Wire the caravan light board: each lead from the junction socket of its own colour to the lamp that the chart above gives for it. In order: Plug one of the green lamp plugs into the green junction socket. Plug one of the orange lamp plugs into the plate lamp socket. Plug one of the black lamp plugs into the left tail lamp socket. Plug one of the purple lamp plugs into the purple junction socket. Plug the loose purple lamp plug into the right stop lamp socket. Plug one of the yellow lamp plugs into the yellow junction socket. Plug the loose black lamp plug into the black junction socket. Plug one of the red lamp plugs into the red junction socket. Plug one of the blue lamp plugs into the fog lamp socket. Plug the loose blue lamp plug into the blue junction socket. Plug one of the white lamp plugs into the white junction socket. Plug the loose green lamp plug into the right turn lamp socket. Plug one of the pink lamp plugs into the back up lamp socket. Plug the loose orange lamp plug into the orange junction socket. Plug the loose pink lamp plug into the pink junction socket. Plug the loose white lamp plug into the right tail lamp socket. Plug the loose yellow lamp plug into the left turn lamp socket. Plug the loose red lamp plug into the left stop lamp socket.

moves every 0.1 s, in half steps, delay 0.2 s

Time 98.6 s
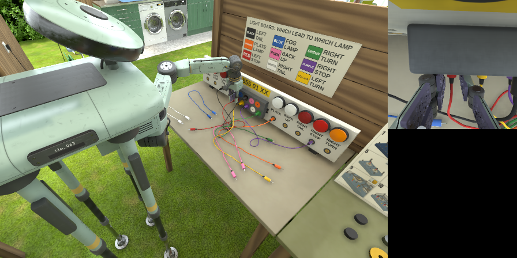C543 R562672492513599510561500421024e465615467

hold
R495486497
R485472491500504500500
R464462482500520500500e462478495
R447464479502540501500e439480495
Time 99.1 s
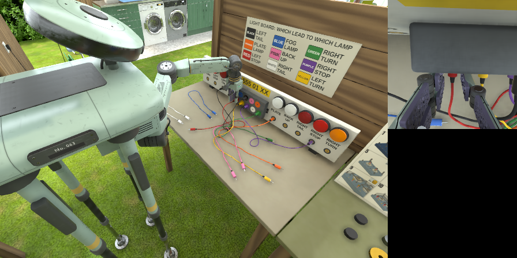C543 R561671492513599510561500421024e464615467

R439474479502562501500e432498499
R442486482504578501500e432514501
R444498484504586499500e436526502
R449502486504586499500e447530501
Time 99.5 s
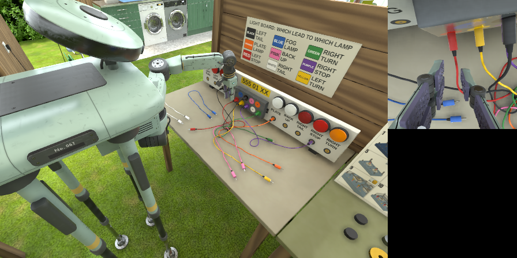C543 R553664488515599509545501411024e454612467

R449504488504586499500e451532500
R449506486504588499500e454534499
R451510486503586497500e458536498
R451518488501582498500e465540499
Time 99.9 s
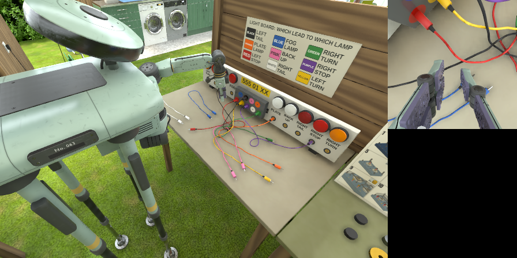C543 R540664485519598501477505403024e441617467

R458526490501568498500e468536498
R465532491502552499500
R478530493500532500500
R487524497
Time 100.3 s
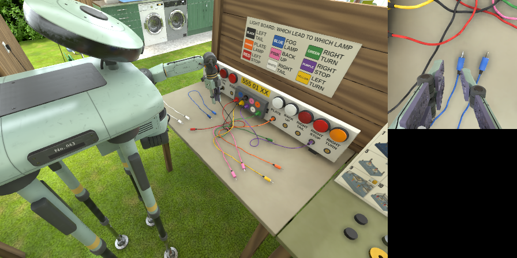C543 R531666483519598492432507427024e433625466

R495514497500502500500
hold
R500500500500500500500
hold
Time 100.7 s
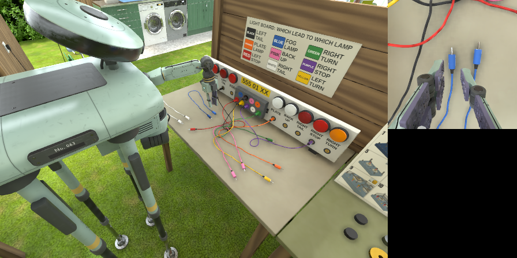C543 R527672481518598489419508442024e430629466

R501504502
R502518501
R503536503500498500500
R503548503
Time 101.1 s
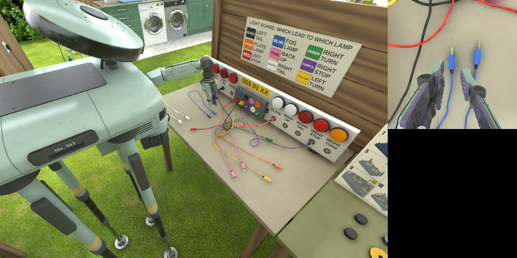C543 R527672481518598489419508442024e430630466

R505550503502498499500e498518501
R503544503
R502532501
R501520502
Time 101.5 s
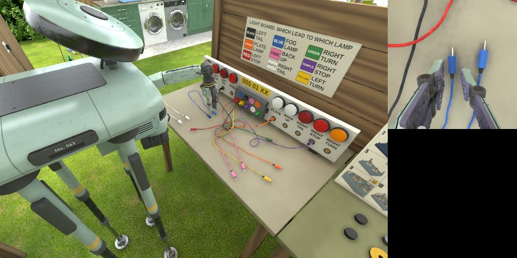C543 R528681482518598490420508441024e430634467

hold
R500504500500500500476
hold
hold
